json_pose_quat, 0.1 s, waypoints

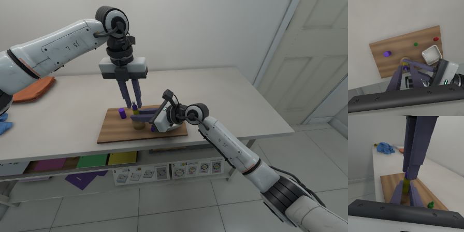R 550 165 74, 33 87 -38, 93 -36 0, 21. L 551 162 132, 0 -1 -100, 4 -100 1, 27. Camera 151 2 471, 71 2 -70, 3 -100 0
{"right": {"position": [0.550, 0.165, 0.074], "rotation": [0.319, -0.683, -0.470, -0.459], "gripper": 0.021}, "left": {"position": [0.551, 0.162, 0.132], "rotation": [0.003, 1.000, 0.022, 0.002], "gripper": 0.027}}

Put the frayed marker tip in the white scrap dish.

{"right": {"position": [0.550, 0.166, 0.074], "rotation": [0.315, -0.688, -0.467, -0.457], "gripper": 0.000}, "left": {"position": [0.552, 0.163, 0.133], "rotation": [0.003, 0.956, -0.294, 0.004]}}
